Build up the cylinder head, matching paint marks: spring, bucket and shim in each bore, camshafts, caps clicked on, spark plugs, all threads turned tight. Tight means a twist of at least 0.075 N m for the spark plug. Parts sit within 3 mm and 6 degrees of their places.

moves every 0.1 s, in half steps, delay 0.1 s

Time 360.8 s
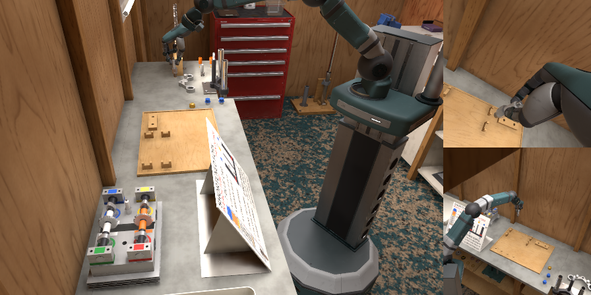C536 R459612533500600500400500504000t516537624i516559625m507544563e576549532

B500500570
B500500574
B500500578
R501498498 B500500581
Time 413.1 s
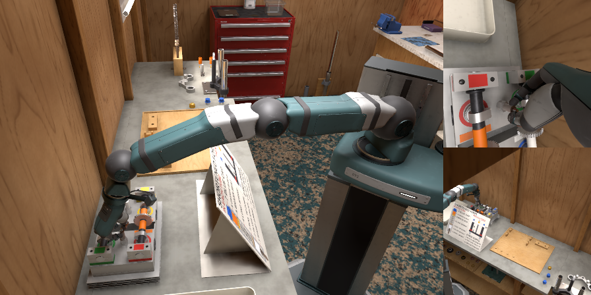C536 R435679399524594526417533456001t510534623i517555624m507545563e529598419

R493502517468610492500
R494502521468610487500
R497502522470610485500t497507497i502489495
R502502525473610484500
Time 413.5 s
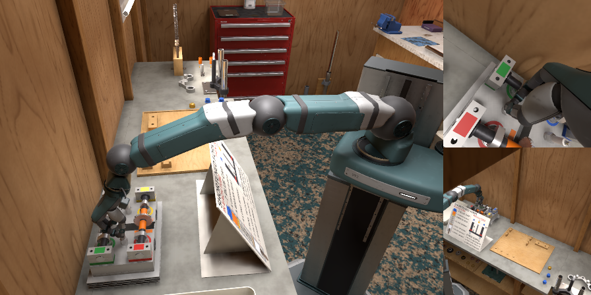C536 R434679399534592479410538521000t521543621i518553624m507545563e528598422

R506502523475610481500
R510502522478610478500t496506498i501488496
R511502521482612477500
R515502518485612475500
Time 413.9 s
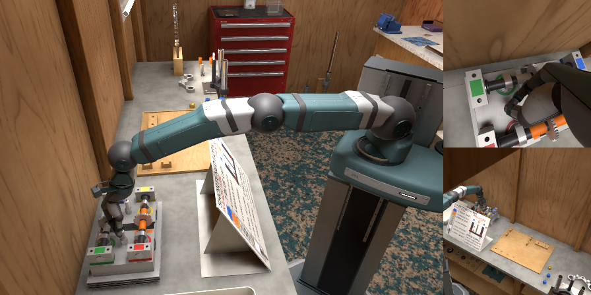C536 R434679400517583446449554567000t520541622i518551624m507545563e528598424

R520502514490612476500t497510497i501489495
R522500509492612477500i501489495
R525500506495612480500
R527498504499614484500t498512496
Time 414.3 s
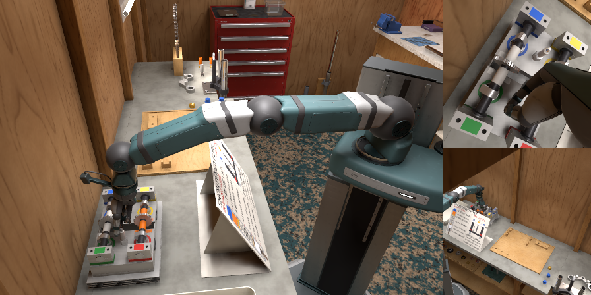C536 R433680401479579442520562576000t519539623i519549623m507545563e528599423

R525496500500600487500t498512496
R520492502500524494500t498507497i500496498m500499503
R513490502500442500500t497498500i498507501m499498507
R507490502502402506500t496491501i497514502m499499507
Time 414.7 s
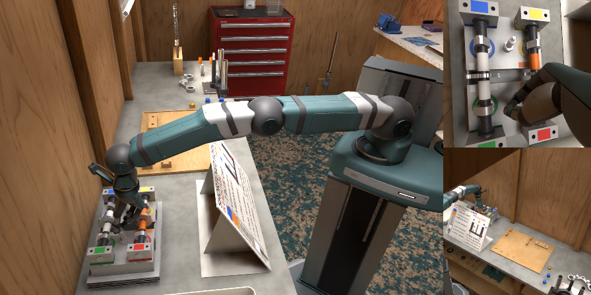C536 R434679402474579445531561573000t518538623i519551623m506543567e528599422

R506492500503392509500t496491501i497515502m500500506
R506494500505392515500t498493501i497516502m500500506
R507500502508394516500i496515502m500500504
R505500503512396517500i496513502
